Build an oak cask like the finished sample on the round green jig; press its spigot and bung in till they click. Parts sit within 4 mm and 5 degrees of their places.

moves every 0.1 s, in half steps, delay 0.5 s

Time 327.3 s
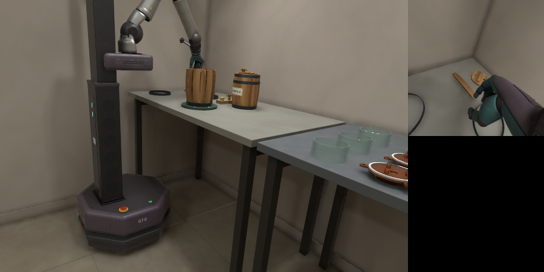C517 R483528703477596514548499588014t515526623i516567625m506544573r490541565l479539559e448404634

R526574532497520494500
R513544510
R504520501
hold
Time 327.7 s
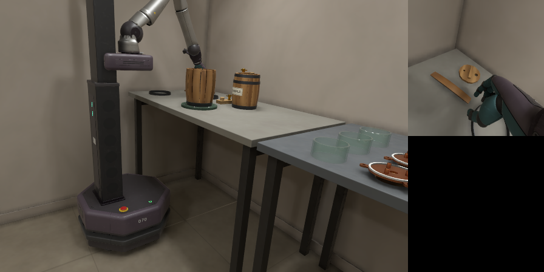C517 R492544714484598514570501572020t515523624i515571625m506544574r490540566l479539559e454415651

hold
hold
hold
R500498498
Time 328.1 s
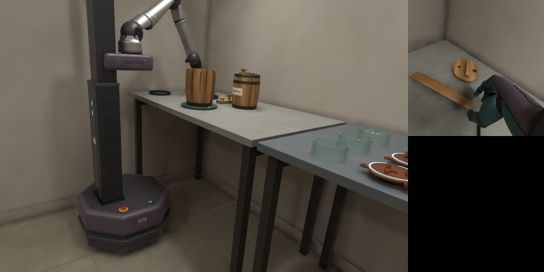C517 R496556720488598513578501563021t515522624i515571625m506544574r490540566l479539559e449427671

hold
R502498498
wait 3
R498516498t500498500i500502500
R500532498
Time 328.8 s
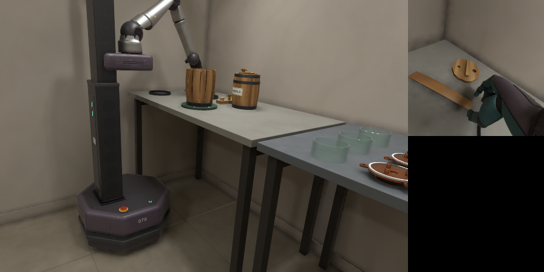C517 R496556720489599513578500563021t515522624i515571625m506544574r490540566l479539559e448427673

R500540498e507536523
R500536498502502500500e508532519
R501522496
hold
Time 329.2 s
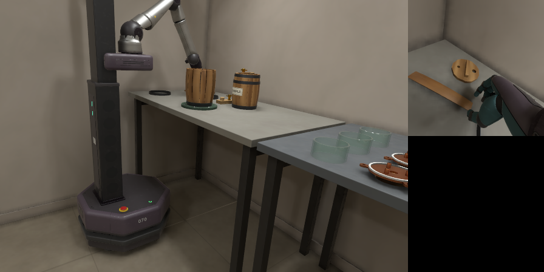C517 R497556720489599513578500563021t515522624i515571625m506544574r490540566l479539559e448427673

hold
hold
R498500498t500505500i499496500
hold
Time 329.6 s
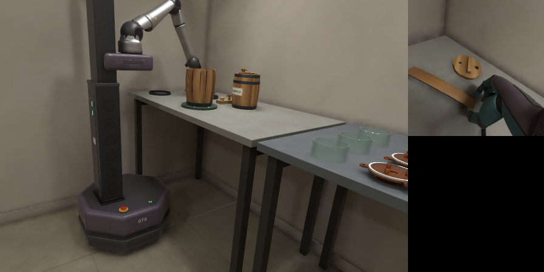C517 R497563720489598514578500562023t515520624i515573625m506544574r490540566l479539559e449432676

R500502498i500496500
R500500498t500504500i500495500
Rt500503500i500495500
Rt500503500i500495500
Rt500503500i500495500
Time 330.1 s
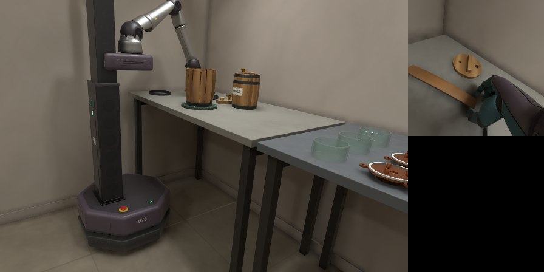C517 R497564720489598514578500562021t515522624i515572625m506544574r490540566l479539559e449434677

Rt500503500i501495500
Rt500499500i500499500
Rt501505499i501495498m500500499r500500499l500500499
Rt501510498i501490497m500500497r500500497l500500497
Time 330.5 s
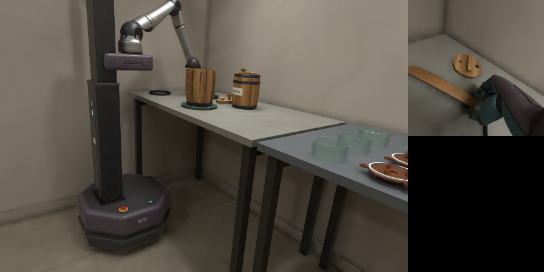C517 R497564720489598514578500562013t515527624i515567625m506543574r490540566l479539559e449434677

Rt501513496i502488496l501500497
Rm500500497r500500497
Rt501513497i502488497m500500497r500500497l501501498
Rm500500497l501500498
Rm500500497r500500497l500500498
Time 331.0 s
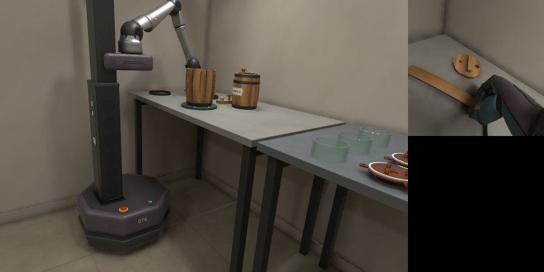C517 R497564720489598514578500562011t515527624i515564626m506544574r490540566l479539559e449434677

Rm500500497r500500497l500500498
hold
R498484498m500500497r500501497l500501498
R498458498
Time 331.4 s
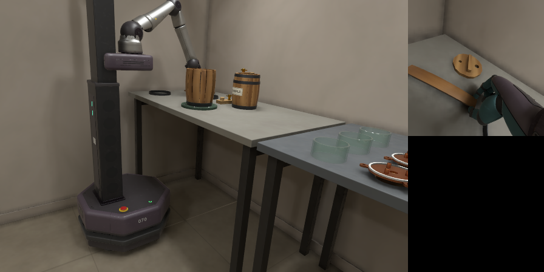C517 R497564720489598514578500562009t515529624i516563625m506544570r490540562l479540556e449434677

R498430500498500500500
R496408501m500501498r500501499l500501499
R493398505498500498500e488424436
R491394509e489426428
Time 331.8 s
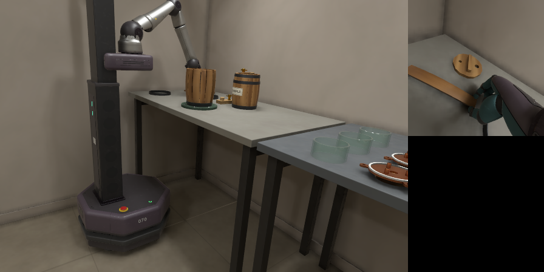C517 R497564720489598514578500562009t515529624i516563626m507544566r490540559l479540553e449434677

R488394513r499501499e490432426
R484396516498498500500
R479400523t501508498i501491497r499501499l500500499
R472406531498500498500t500504499i500495499r500501500
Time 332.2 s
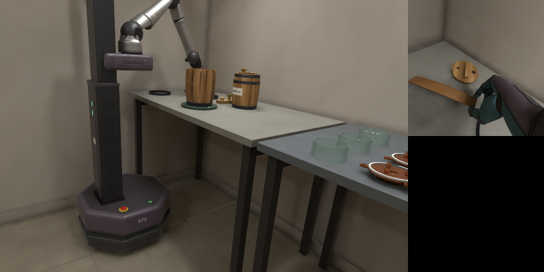C517 R496552721489599513579500562009t515530624i516563626m507544564r490541557l478541552e447426672

R472410533498500498500m500500501r500500501l501500501
R474414527t501505499m500500502r500500502e485470458
R486420514i501494498l501499502e494476453
R493428505
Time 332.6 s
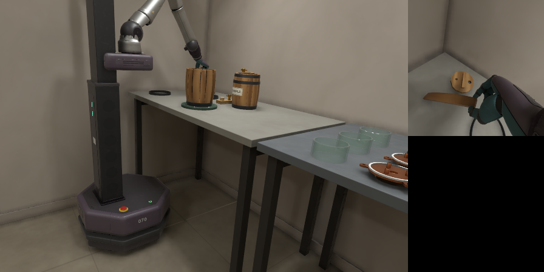C517 R494533723490599512578500562009t515530624i516563626m507545563r490542556l478542551e444413659

R496446499
R498468498t500507498i501493498
Rt500509498i501492498m500500499r500500499l500501499
Rt500505499i500496499
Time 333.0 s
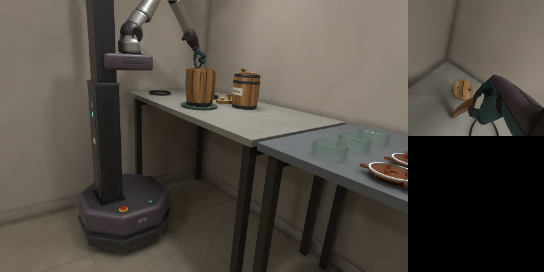C517 R490517729492599511578500562010t515529624i515563626m507545564r490542557l479541552e441406650

Rm500500501
Ri501495499r500500501l500500501
R504498484500508502500t501508498i501492498m500500501
R513498461497520506500t501509498i501491498m500500499r500500499l501500500
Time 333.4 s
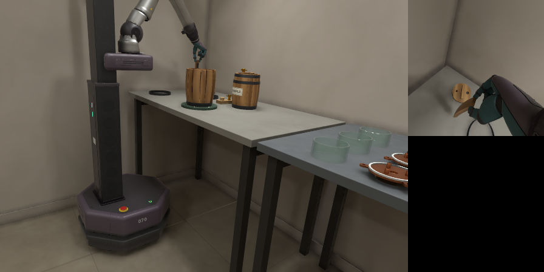C517 R489508730491599511578500562009t516529624i515563625m507545565r490542558l479541553e440403644

R527498429494538511500t501510497i501490497m500500498l500500499
R540496396494556517500r500501498
R549498371493570521500l500500499
R553498358495578522500
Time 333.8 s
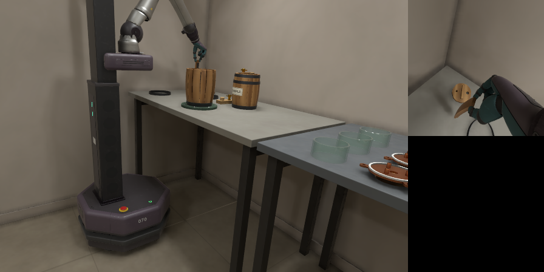C517 R489509730491599511578500562010t515529624i515563625m507545565r490542558l478541552e440403643

R554500352497580522500t501512497i502488497
R554498350501582520500t501514496i502486496e497488459
R554500348504584517500t501517495i502484495e499490462
R554498350504584513500t501518494i503482493e496492469
